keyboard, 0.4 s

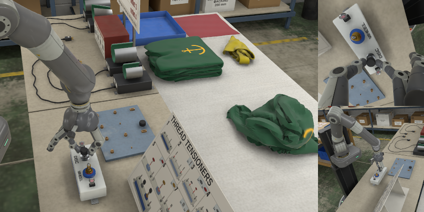R -211 913 992, 0 100 0, -97 0 23, 22, tips 0 -24 176, 30 109 169, 0 21 178, -30 108 170. Base. Camera 1872, 3 59 81, 100 -5 0

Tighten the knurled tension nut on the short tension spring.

> e48 x15 index 0 -2 1 ring 0 -1 1
